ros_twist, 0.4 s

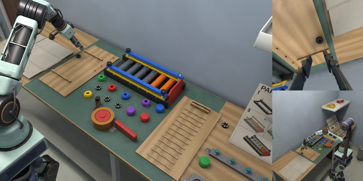R 657 336 103, 44 -6 -89, 12 99 -1, 40. Base. Camera -102 -668 924, 57 42 -70, 61 -79 2

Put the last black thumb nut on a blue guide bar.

twist: {linear: {x: -0.027, y: 0.049, z: -0.060}, angular: {x: 0.00, y: -0.02, z: 0.02}}
gripper: {position: 0.040}
cmd_vel: {linear: {x: 0.000, y: 0.000}, angular: {z: 0.000}}
